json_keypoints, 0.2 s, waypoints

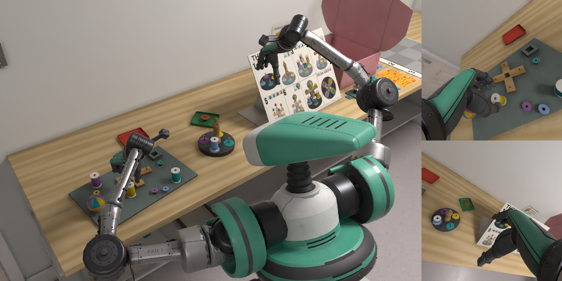R 573 -168 323, 0 0 -100, 100 0 0, 96, tips 15 -12 123, 21 106 124, 4 106 125, -13 107 122, -28 104 102. L 536 354 90, 0 -1 -100, -94 -33 0, 39, tips 15 -20 124, 24 -74 125, 6 -73 126, -10 -41 66, -21 -39 59. Base. Camera -442 521 960, 72 -33 -61, -42 -91 -1
{"right": {"points": [573.1, -167.8, 443.0, 515.0, -167.8, 323.0, 631.0, -167.7, 322.9], "thumb": [14.9, -12.0, 123.1], "index": [21.1, 105.6, 124.2], "middle": [3.9, 106.3, 125.3], "ring": [-12.6, 106.7, 121.6], "little": [-28.1, 104.4, 102.2]}, "left": {"points": [536.6, 354.8, 210.0, 508.4, 344.4, 90.1, 564.2, 363.9, 89.9], "thumb": [15.2, -19.7, 124.1], "index": [24.1, -74.0, 125.4], "middle": [6.4, -73.5, 125.6], "ring": [-9.8, -40.7, 66.4], "little": [-21.1, -39.5, 59.1]}, "base": [0.0, 0.0, 0.000]}

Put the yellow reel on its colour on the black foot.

{"right": {"points": [572.8, -168.3, 443.2, 514.8, -168.3, 323.2, 630.8, -168.2, 323.2]}, "left": {"points": [533.0, 368.4, 197.9, 505.0, 358.3, 78.0, 560.5, 377.8, 77.8], "thumb": [15.4, -19.6, 124.1], "index": [24.0, -74.0, 125.4], "middle": [6.4, -73.6, 125.6], "ring": [-9.8, -40.6, 65.0], "little": [-21.6, -39.5, 58.4]}, "base": [0.4, -0.3, 0.000]}
